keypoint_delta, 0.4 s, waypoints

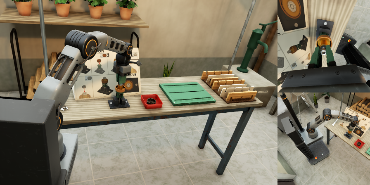R -24 612 1112, 1 100 0, 61 0 -80, 16. Base. Camera 778, 7 52 85, 99 -12 0

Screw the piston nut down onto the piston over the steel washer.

R500507500506499495493499503
